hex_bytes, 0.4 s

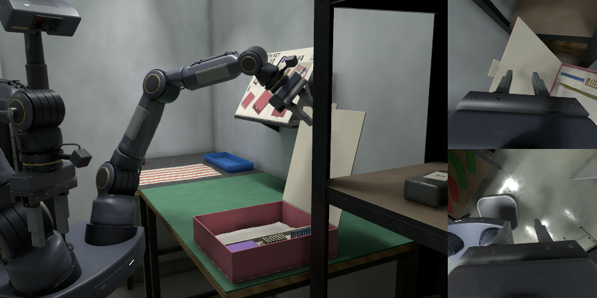R -321 267 656, 0 100 0, -29 0 -96, 51. L 243 105 1042, 73 68 -10, -59 55 -59, 42. Base. Camera 1262, 0 18 98, 100 3 0

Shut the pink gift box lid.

7FE7FC7FE8008008008A48605DC7487F098BB339E2800800800
